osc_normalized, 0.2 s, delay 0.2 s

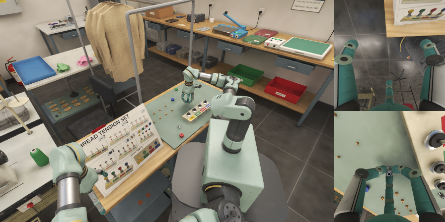R 254 -626 855, 0 -1 -100, 3 100 -1, 12, tips 0 -14 146, 12 7 145, -12 6 145. L 505 213 1006, 0 0 -100, -9 -100 0, 142, tips 0 82 147, 71 -41 147, -71 -41 147. Base. Camera 149 420 1664, 19 -73 -66, -97 -23 -3

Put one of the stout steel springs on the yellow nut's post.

[-0.045, 0.258, 0.116, 0.001, -0.002, -0.014, 1.00, 0.000, 0.000, 0.000, 0.000, 0.000, 0.000, 0.000, 0.000, 0.000, 0.000, 0.000, 0.000, 0.000, 0.000, 0.000, -1.00, 0.000, 0.000, 0.000, 0.000, 0.000, 0.000, 0.000, 0.000, 0.000, 0.000, 0.000, 0.000]
